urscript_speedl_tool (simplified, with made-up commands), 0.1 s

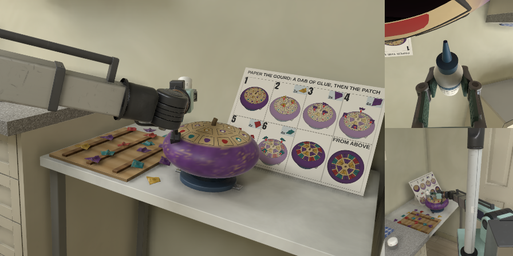R -5 206 979, 13 6 99, -99 9 13, 36. Base. Camera 1215, 2 29 96, 100 -8 0

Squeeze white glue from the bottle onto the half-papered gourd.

speedl(in_tool([0.000, 0.000, 0.000, 0.00, 0.00, 0.00]), a=5)
rq_move(255)
set_base([0.000, 0.000, 0.00])
